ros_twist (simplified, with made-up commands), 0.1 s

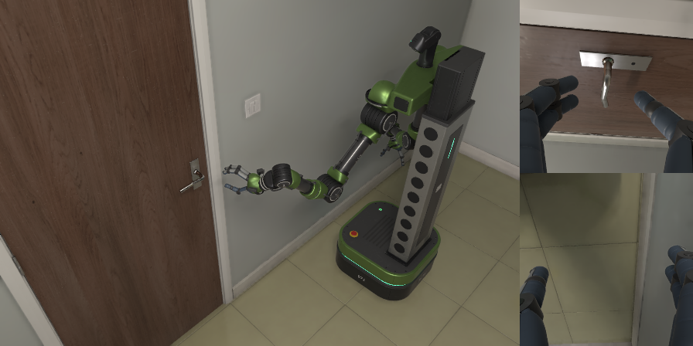R 277 -423 411, 0 0 -100, 100 0 0, 126, tips 0 -75 146, 12 74 147, -12 74 147. L 353 859 1022, 89 46 1, 0 2 -100, 61, tips 0 40 146, 12 -39 146, -12 -39 146. Camera -724 1753 2247, 54 -54 -65, -72 -70 -2

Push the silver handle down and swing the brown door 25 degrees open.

right_twist: {linear: {x: 0.006, y: 0.006, z: -0.015}, angular: {x: 0.00, y: 0.00, z: 0.00}}
right_gripper: {position: 0.126}
right_thumb: {thumb_x: 0.000, thumb_y: 0.000, thumb_z: 0.000}
right_index: {index_x: 0.000, index_y: 0.000, index_z: 0.000}
right_middle: {middle_x: 0.000, middle_y: 0.000, middle_z: 0.000}
left_twist: {linear: {x: 0.000, y: 0.000, z: 0.000}, angular: {x: 0.00, y: 0.00, z: 0.00}}
left_gripper: {position: 0.061}
left_thumb: {thumb_x: 0.000, thumb_y: 0.000, thumb_z: 0.000}
left_index: {index_x: 0.000, index_y: 0.000, index_z: 0.000}
left_middle: {middle_x: 0.000, middle_y: 0.000, middle_z: 0.000}
